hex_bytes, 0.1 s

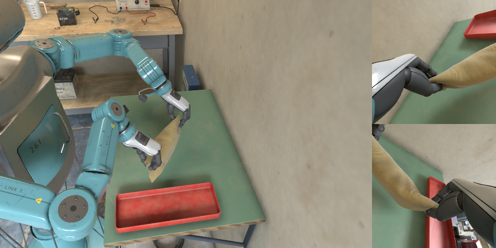R -92 682 561, 1 100 0, 96 -1 -28, 1, tips 14 35 125, 20 51 126, 4 52 126. L -7 681 762, 0 100 0, -98 0 22, 1, tips 16 -37 124, 22 -56 126, 4 -50 124. Base. Camera 788, 2 67 74, 100 -3 0

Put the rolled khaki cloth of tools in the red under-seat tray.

7BF7A67E38048068DEFFF80080080080080080080080080088776B7E27F98018C3FFF800800800800800800800800800800800800
